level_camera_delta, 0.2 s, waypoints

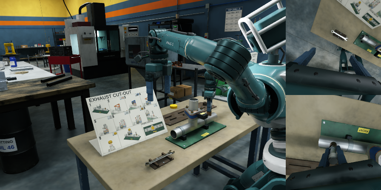R 392 449 1176, 0 100 0, -49 0 -87, 21. L 56 218 751, 0 100 0, 60 0 80, 110. Base. Camera 554, -1 28 96, 100 4 0

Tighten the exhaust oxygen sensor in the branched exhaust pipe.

R499501502500555499497 L500500500 B500500500
